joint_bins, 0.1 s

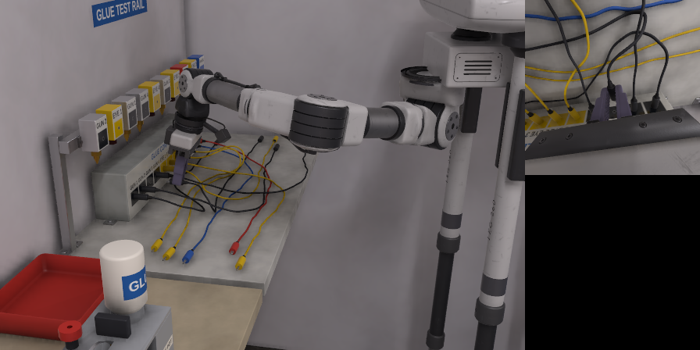R joints -49 101 87 104 -91 -81 -48, 785 -37 62, 23 -3 -97, 13 99 0, 12. Torso joints 573. Base. Camera 588 1285 573, 1 -93 -36, -100 0 -1

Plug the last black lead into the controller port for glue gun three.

130 127 129 125 129 128 129 1 128 128 128 128
